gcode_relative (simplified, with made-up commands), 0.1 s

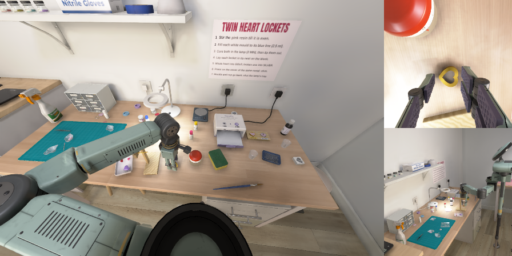R 549 115 29, 0 0 -100, -99 17 0, 43. Base. Head 4 45. Camera 237 6 581, 70 5 -71, 7 -100 0

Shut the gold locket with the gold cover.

G91 G1 X0.6 Y0.0 Z-1.2
